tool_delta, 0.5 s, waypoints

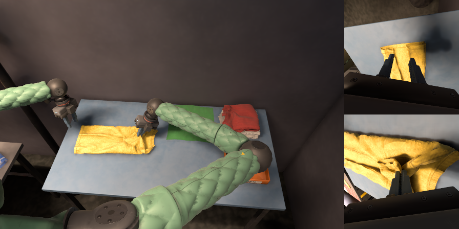R -181 1052 729, -46 88 -13, 85 48 22, 3. L -520 982 753, 7 97 -21, 43 16 89, 36. Base. Camera 1097, -1 77 63, 100 1 0

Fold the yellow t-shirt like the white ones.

R497502507510504499502 L500500500
